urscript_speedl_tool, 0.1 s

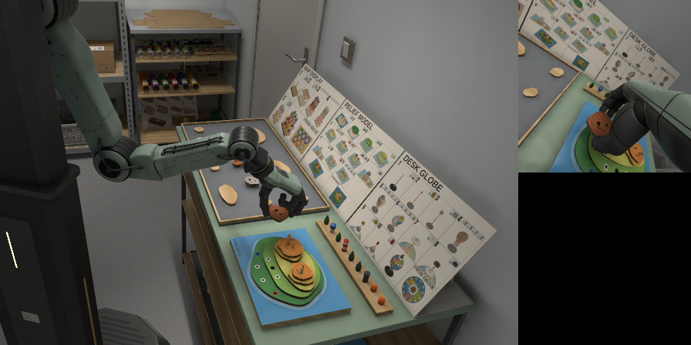R 122 768 1014, -1 100 0, 98 1 21, 50, tips 19 20 149, 31 89 150, 8 89 149, -13 51 68. Base. Camera 904, 5 54 84, 100 -8 0

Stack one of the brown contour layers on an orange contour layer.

speedl(in_tool([-0.176, 0.048, -0.018, 0.01, -0.02, -0.19]), a=5)
rq_move(177)
set_thumb([0.000, 0.000, 0.000])
set_index([0.000, 0.000, 0.000])
set_middle([0.000, 0.000, 0.000])
set_ring([0.000, 0.000, 0.000])
set_base([0.000, 0.000, 0.00])
